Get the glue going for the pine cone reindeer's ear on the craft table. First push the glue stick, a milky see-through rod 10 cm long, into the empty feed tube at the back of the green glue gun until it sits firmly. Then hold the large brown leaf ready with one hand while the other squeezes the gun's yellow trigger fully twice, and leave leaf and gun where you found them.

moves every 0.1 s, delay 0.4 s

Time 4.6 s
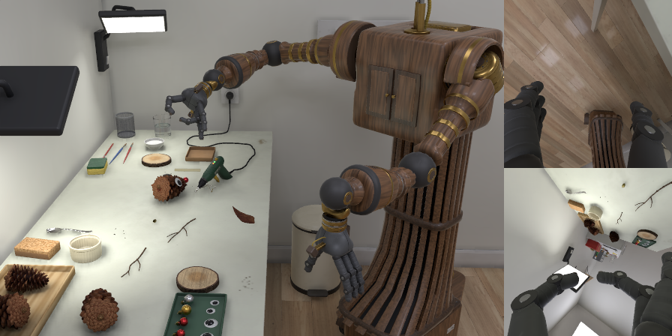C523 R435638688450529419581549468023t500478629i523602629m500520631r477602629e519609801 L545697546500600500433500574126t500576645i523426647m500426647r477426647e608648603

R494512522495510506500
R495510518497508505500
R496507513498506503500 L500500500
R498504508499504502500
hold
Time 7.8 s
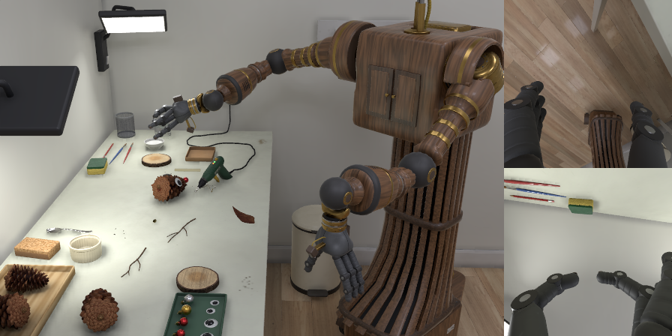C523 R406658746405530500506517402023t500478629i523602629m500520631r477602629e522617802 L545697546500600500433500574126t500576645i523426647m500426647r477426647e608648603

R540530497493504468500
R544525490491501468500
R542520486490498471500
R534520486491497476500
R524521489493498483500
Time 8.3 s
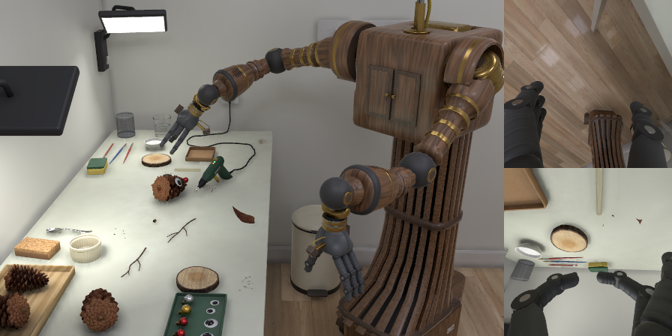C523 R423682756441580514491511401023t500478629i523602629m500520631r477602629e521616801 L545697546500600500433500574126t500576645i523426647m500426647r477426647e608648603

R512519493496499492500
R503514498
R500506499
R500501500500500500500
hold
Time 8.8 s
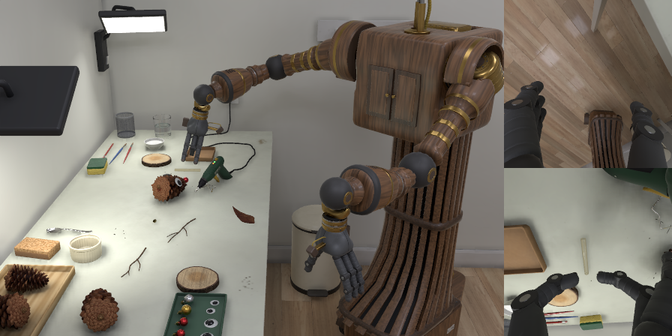C523 R441693750479598500496499400023t500478629i523602629m500520631r477602629e522622799 L545697546500600500433500574126t500576645i523426647m500426647r477426647e608648603

hold
R497504501
R493509503500501500500
R490516505
R487522506500501500500
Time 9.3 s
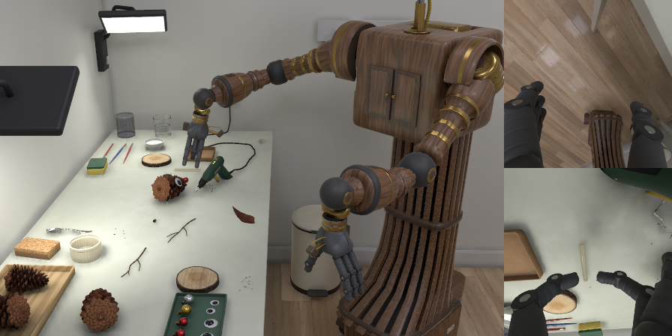C523 R441697749481598499497499400023t500478629i523602629m500520631r477602629e522627798 L545697546500600500433500574126t500576645i523426647m500426647r477426647e608648603

R489523504
R493521502
R497516501
R499512500
R499508500
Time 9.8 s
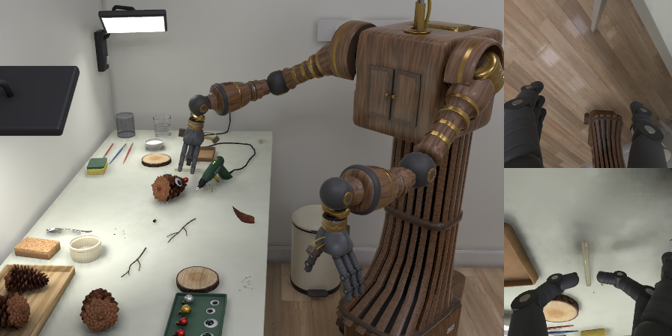C523 R437703751481598499496498400023t500478629i523602629m500520631r477602629e523636792 L545697546500600500433500574126t500576645i523426647m500426647r477426647e608648603

R500506500
Ri500499501
hold
hold
Rt500504500i500500501m500495500
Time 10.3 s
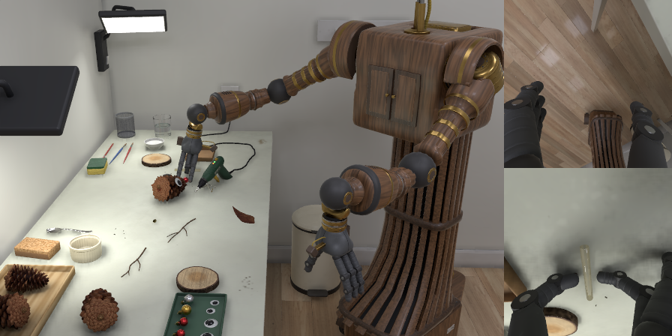C523 R435712751481598499495498400023t500479629i523602629m500520631r477602629e523643787 L545697546500600500433500574126t500576645i523426647m500426647r477426647e608648603

R500502500
Rt500504501
Rt500503501m500496501
Rm500496501
Rt500503500m500495500
Rt500503500m500495500
Rt500503500m500495500
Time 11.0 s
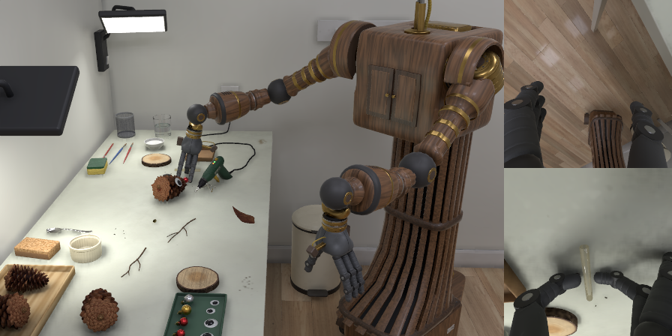C523 R435712751481598499496498400015t500482628i523603629m500515630r477602629e523643786 L545697546500600500433500574126t500576645i523426647m500426647r477426647e608648603

Rt500499500m500499499
Rt500501499i500497502m500497498r500499502
Ri500494505m500496497r500496504
Rt500502499m500495498r500494505
Ri500494505r500494505
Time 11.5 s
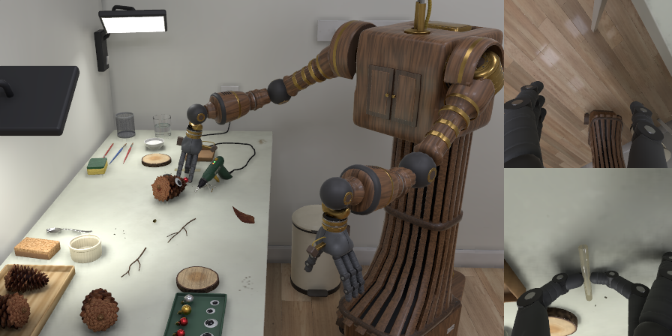C523 R435712751481598499496498400007t500485628i523603629m500510631r477602629e523643786 L545697546500600500433500574126t500576645i523426647m500426647r477426647e608648603

Rt500503500i500494505r500494505
Rr500494505
R500501502i500494505r500493505 L500498500
R500497502t500503499r500495503e500497499 L500495500e500495500
R500491501e500491498 L499489500e500489500
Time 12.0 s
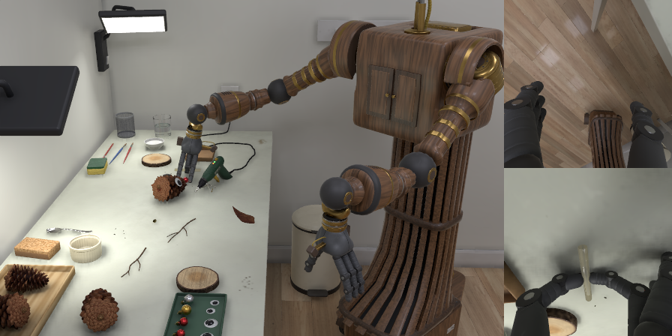C523 R435712751481598499496498400006t500485628i523602630m500509630r477597634e523643786 L545697546500600500433500574126t500576645i523426647m500426647r477426647e608648603

R500485501i500494505m500495498r500497502e500485498 L500484500e500483500
R501479500i500494505r500495503e500480500 L501479501e500480500
R501474500i500493505m500496499e500477501 L501475500e500478500
R501472500t500502499i500496503m500497499r500499500e499475502 L500473500e499478500
R500476501i500500499r500502499e499477501 L500476500e500479500
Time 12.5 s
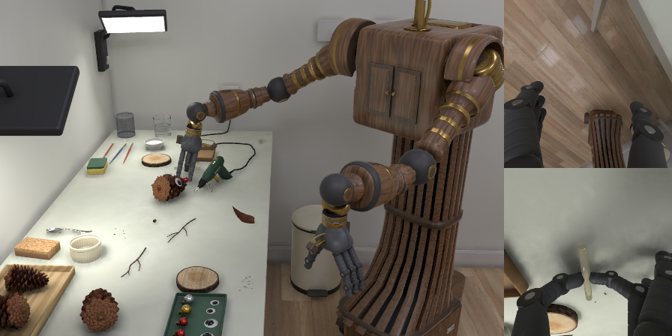C523 R435711751481598499495498400006t500485629i523597633m500509630r477589639e523641786 L545694546500600500433500574126t500576645i523426647m500426647r477426647e608646603

R500479500i500501499r500504498e500479500 L500479500e500479500
R500479500r500504498e500480499 L500479500e500479500
R500478500i500499501r500502498e500479500 L500478500e500479500
R501478500r500503498e500479500 L500478500e500480500
R501480500e500480500 L500480500e500480500
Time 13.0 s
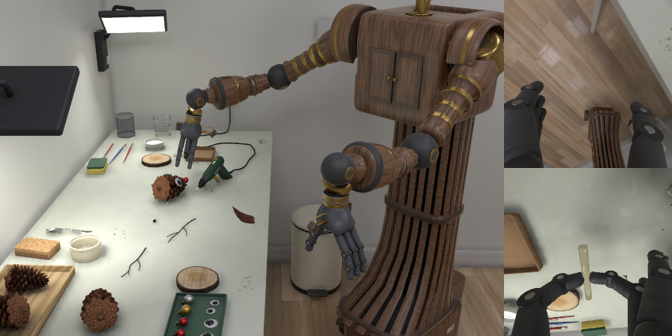C523 R435697751481598500495499400006t500485629i523591639m500509631r477586641e523629787 L545681546500600500433500574126t500576645i523426647m500426647r477426647e608635603

R500480500i500500499r500501499e500480499 L500480500e500480500
R500481500e500481499 L501481500e500480500
R500480500e500480499 L501480500e500480500
R501480500e500480499 L501480501e500480500
R500478500e500479500 L500479501e500479500
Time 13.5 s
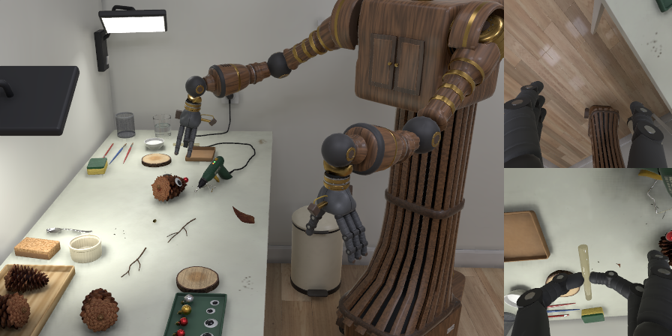C523 R435685751481598499495499400006t500485629i523590639m500509631r477592638e523618787 L545669546500600500433500574126t500576645i523426647m500426647r477426647e608623603

R500478500e500479500 L500479500e500479500
R500478501e500479500 L500478500e500479500
R500480500e500480500 L500479500e500479500
R501480500e500480499 L500480500e500480500
R501482500e500482498 L500483500e500480500
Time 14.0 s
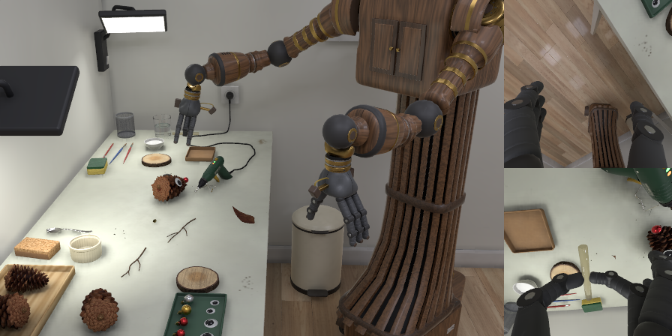C523 R435674751481598499495498400006t500485629i523591637m500509631r477591638e523607787 L545658546500600500433500574126t500576645i523426647m500426647r477426647e608612603

R500487501e501485497 L500487500e501482500
R500493500e500492497 L501493500e501490500
hold
hold
hold
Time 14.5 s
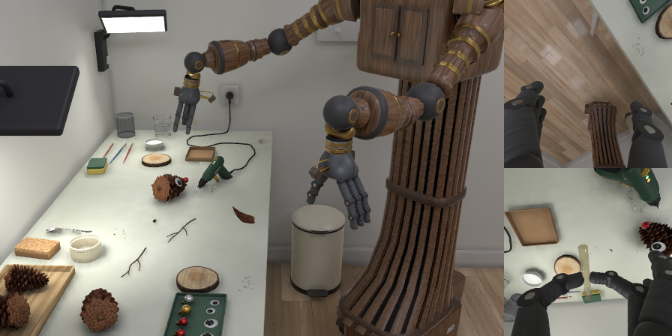C523 R435663751481598499495499400006t500485629i523591637m500509631r477591638e523595787 L545647546500600500433500574126t500576645i523426647m500426647r477426647e608601603

L500498500
hold
R503500500501498499500
R509503499502495498500
R519507497504489495500
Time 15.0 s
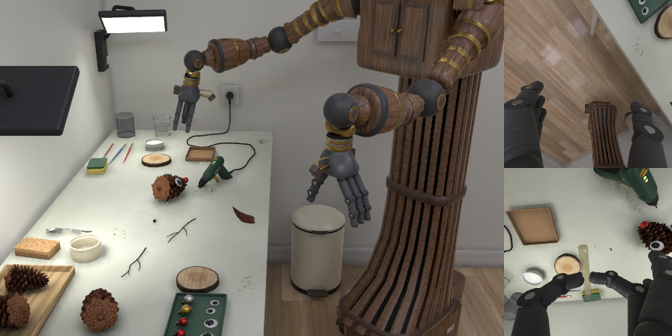C523 R435663751481598499495499400006t500485629i523591637m500509631r477591638e524593786 L545647546500600500433500574126t500576645i523426647m500426647r477426647e608598603

R532512495506481492500
R542515494508475490500
R547515495508471488500
R549514497508470486500
R551512499507470486500
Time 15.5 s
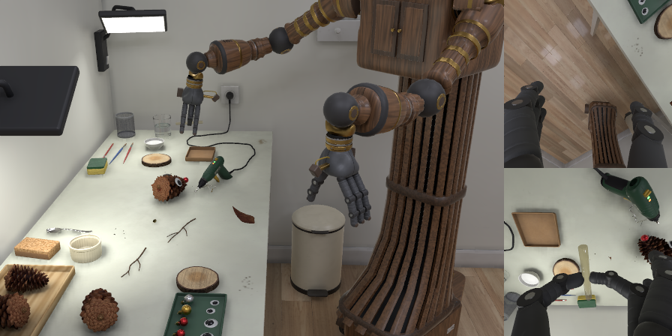C523 R441665750486599502508503400006t500485629i523591637m500509631r477591638e525594787 L545646546500600500433500574126t500576645i523426647m500426647r477426647e608598603

R550511499506470486500i500499501
R547510500505471486500t500503499m500496498r500498501
R537511497504476487500i500498502m500495497r500497502
R518514491503485491500t500504498i500496503m500494497r500495503
R503515486501493495500i500494503r500495503
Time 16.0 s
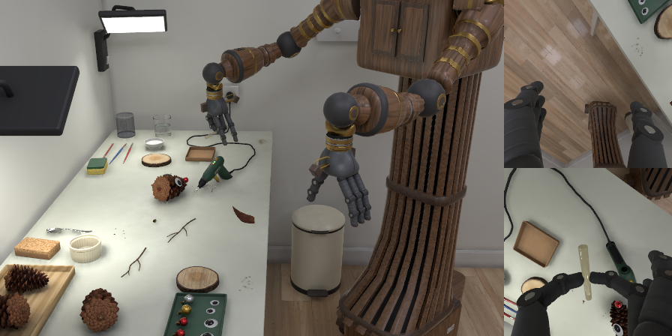C523 R467673749505599514560508421006t500485629i523591637m500509631r477591638e532599790 L545646546500600500433500574126t500576645i523426647m500426647r477426647e608598603

R496513486t500503499i500495503m500495498
R495509490
hold
hold
hold
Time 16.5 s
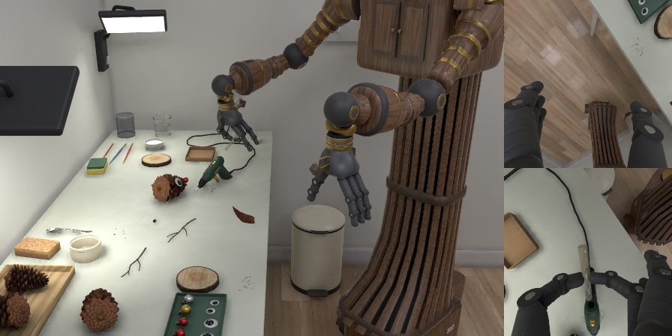C523 R480680745516596522583499444005t500486629i523586641m500509630r477586641e538608784 L545646546500600500433500574126t500576645i523426647m500426647r477426647e608598603

Ri500501499r500501500
hold
L500500500
hold
hold
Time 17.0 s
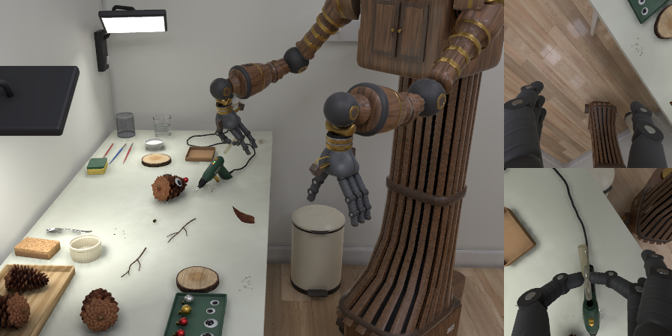C523 R479682743516596522583499444005t500486629i523584642m500509631r477585642e538611780 L545646546500600500433500574126t500576645i523426647m500426647r477426647e608598603

R499502497500500501500
R497504494
R496505493499500501500
R496504493
R497504494
R497503494
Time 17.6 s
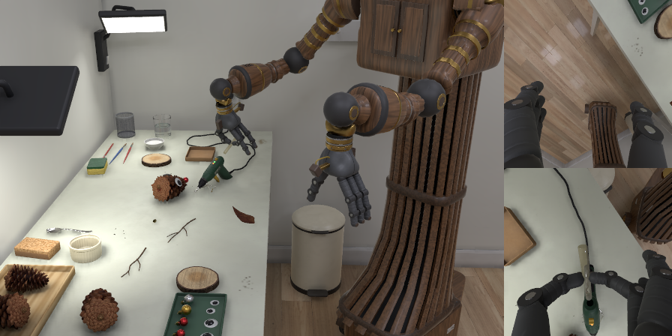C523 R478682743515596522583500444005t500486629i523585641m500509631r477586642e538612779 L545646546500600500433500574126t500576645i523426647m500426647r477426647e608598603

R497503495
R496502495
R497502496
R498502497i500501500m500496498r500500499
R499501498i500503499m500497498r500502498
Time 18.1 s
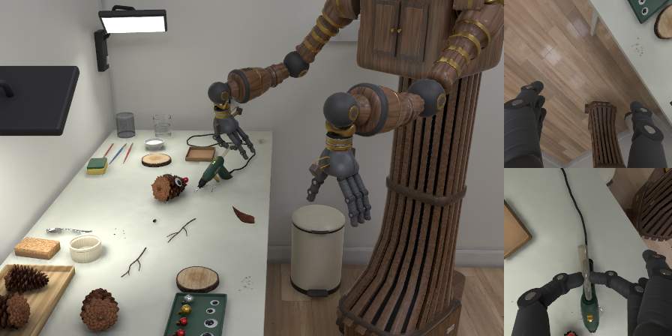C523 R476685739514597521583500444005t500486629i523585641m500509631r477586642e538614774 L545646546500600500433500574126t500576645i523426647m500426647r477426647e608598603

Ri500503498r500504498
Ri500503498r500504498
hold
hold
R501498502
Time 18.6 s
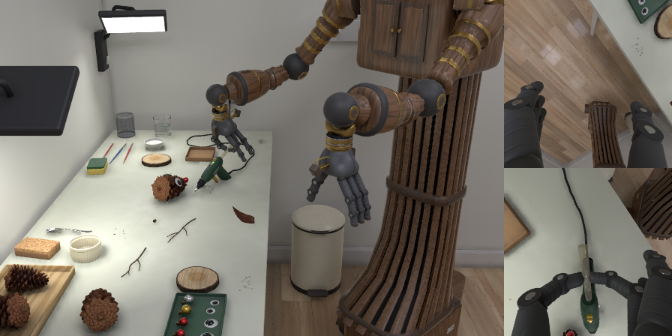C523 R475686737514597521583500444005t500486629i523587641m500509631r477585641e538615771 L545646546500600500433500574126t500576645i523426647m500426647r477426647e608598603

R503497504i500501499r500501499
R505496506
R505496507
R505496507
R504496505
R502498503
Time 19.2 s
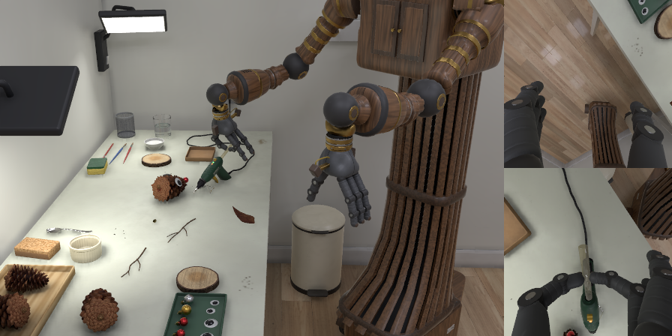C523 R475685738514597521583500444005t500486629i523590639m500509631r477589639e538615772 L545646546500600500433500574126t500576645i523426647m500426647r477426647e608598603

hold
hold
hold
hold
R499499498
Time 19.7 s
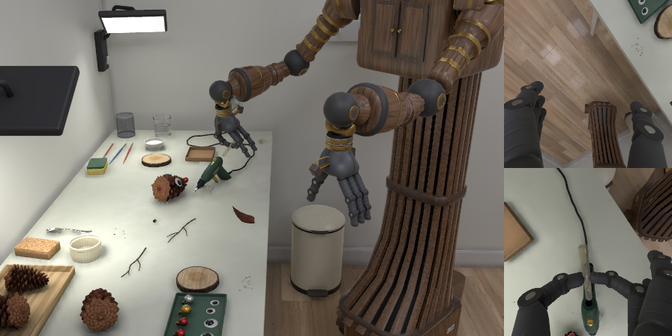C523 R477684741514597521583500444005t500486629i523590638m500509631r477590638e538613777 L545646546500600500433500574126t500576645i523426647m500426647r477426647e608598603

R497499496
R496500495501500499500
R497501495
R496502495
R496502495
R497502495
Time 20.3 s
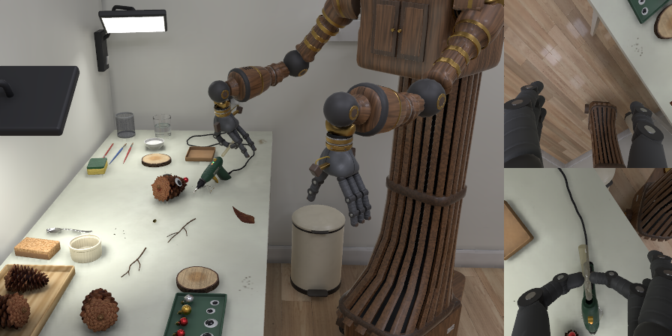C523 R477683740514597521583500444005t500486629i523590638m500509631r477590638e538613776 L545646546500600500433500574126t500576645i523426647m500426647r477426647e608598603

R497502495
R498502496
R498502497
hold
hold
